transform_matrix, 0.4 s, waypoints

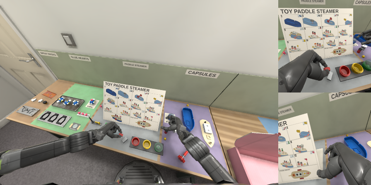R 350 -170 109, 42 63 -65, 83 -55 0, 40, tips 15 9 125, 15 84 125, 6 43 75, -10 40 66, -21 39 60. L 289 115 92, -8 -58 -81, -99 14 0, 1, tips 15 -35 125, 16 -57 126, 6 -44 68, -10 -41 61, -21 -40 55. Base. Head -1 46. Camera 70 0 676, 70 -1 -72, -1 -100 0
right matrix: 0.358 0.833 0.422 0.350 0.541 -0.553 0.633 -0.170 0.761 0.002 -0.649 0.109; gripper: 0.040; thumb: 0.015 0.009 0.125; index: 0.015 0.084 0.125; middle: 0.006 0.043 0.075; ring: -0.010 0.040 0.066; little: -0.021 0.039 0.060
left matrix: -0.113 -0.990 -0.083 0.289 -0.802 0.141 -0.581 0.115 0.587 0.001 -0.810 0.092; gripper: 0.001; thumb: 0.015 -0.035 0.125; index: 0.016 -0.057 0.126; middle: 0.006 -0.044 0.068; ring: -0.010 -0.041 0.061; little: -0.021 -0.040 0.055
base: 0.000 0.000 0.000
head: -0.011 0.801

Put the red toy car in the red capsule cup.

right matrix: 0.358 0.833 0.422 0.350 0.542 -0.553 0.633 -0.170 0.760 0.002 -0.649 0.109; gripper: 0.041
left matrix: -0.146 -0.984 -0.105 0.279 -0.797 0.180 -0.577 0.048 0.586 0.000 -0.810 0.094; gripper: 0.000; thumb: 0.016 -0.040 0.123; index: 0.016 -0.053 0.124
